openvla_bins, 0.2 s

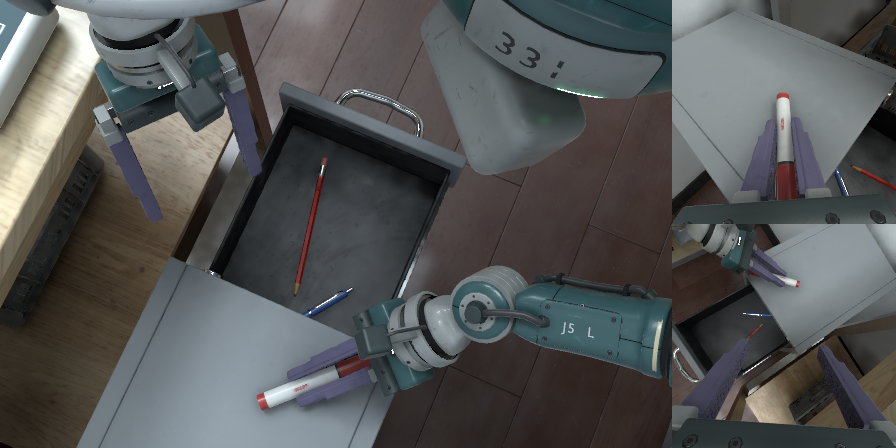R -113 -35 677, 11 60 79, -88 43 -21, 80. L -31 165 829, -73 42 54, -38 -91 19, 16. Camera 965, -1 -20 -98

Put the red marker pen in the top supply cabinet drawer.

128 128 128 128 128 128 255 131 124 116 128 128 128 0
